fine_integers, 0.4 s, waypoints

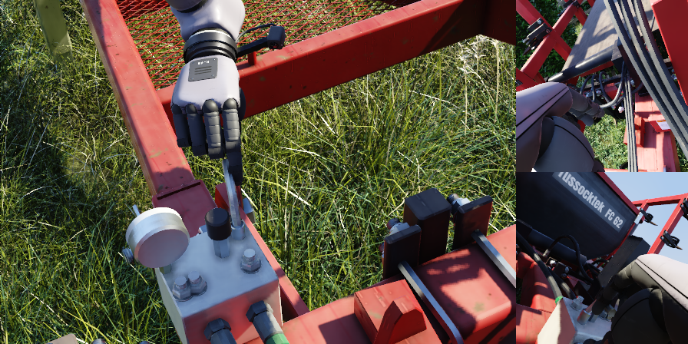R 431 -321 1030, 60 -19 -78, 70 -37 62, 16, tips 15 24 124, 22 66 125, 5 44 74, -11 40 66, -27 38 60. L 593 426 1351, 0 0 -100, -86 -51 0, 96, tips 15 12 123, 26 -105 124, 5 -106 125, -16 -106 122, -40 -102 103. Camera 1100 -537 1732, -66 24 -71, 41 91 -7
43134,-32108,103036,21716,13690,5843,1612,1520,2360,12427,2215,6590,12536,500,4353,7425,-1131,4017,6608,-2706,3770,5950,59282,42556,135072,-27267,15577,-53,9600,1500,1195,12310,2592,-10540,12445,500,-10616,12531,-1612,-10633,12168,-3972,-10201,10319

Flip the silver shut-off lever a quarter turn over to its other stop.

42492,-34016,102636,21785,13667,5736,1400,1520,2380,12376,2185,6245,12345,500,4371,7411,-1120,4015,6633,-2674,3775,5976,59222,42466,135010,-27267,15585,-52,9600,1500,1195,12310,2591,-10540,12445,500,-10616,12531,-1612,-10633,12168,-3972,-10201,10319
